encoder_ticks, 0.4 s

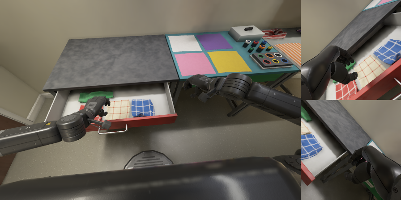R joints 34 73 -47 133 43 -52 41, 400 -235 953, 16 6 -99, 91 38 17, 30, tips 15 24 124, 21 69 125, 4 69 125, -12 69 122, -27 71 110. L joints 51 67 -88 139 -2 -64 84, 370 194 897, 29 -5 -95, -94 17 -30, 29, tips 15 -24 124, 21 -68 125, 4 -69 125, -12 -69 122, -28 -71 109. Torso joints 333. Base. Head -5 56. Camera 68 -7 1412, 55 -5 -84, -9 -100 0
2440,2883,1512,3559,2534,1459,2517,30,15,24,124,21,69,125,4,69,125,-12,69,122,-27,71,110,2629,2812,1043,3629,2022,1324,3000,29,15,-24,124,21,-68,125,4,-69,125,-12,-69,122,-28,-71,109,333,0,0,2048,1991,2684

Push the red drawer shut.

2441,2883,1512,3559,2534,1459,2517,30,15,24,124,21,69,125,4,69,125,-13,69,121,-27,71,110,2443,2787,989,3660,1653,1190,3149,29,15,-24,124,21,-69,125,4,-69,125,-12,-69,122,-28,-71,109,333,0,0,2048,1993,2684
